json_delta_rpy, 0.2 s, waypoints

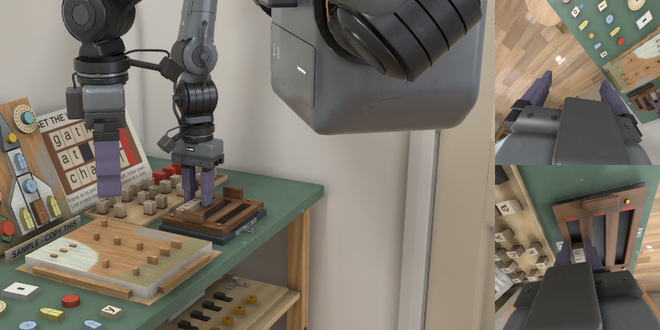R 140 -541 45, 0 0 -100, -78 63 0, 30. L 317 -46 268, 0 0 -100, 0 -100 0, 94. Base. Camera 319 927 587, -18 -94 -31, -98 19 0

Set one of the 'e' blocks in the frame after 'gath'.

{"right": {"position": {"x": 0.6, "y": -1.3, "z": 14.0}, "rotation": {"roll": 0.2, "pitch": 0.4, "yaw": 0.0}}, "base": {"forward": 0.3, "left": 0.0, "turn_left": 0.0}}
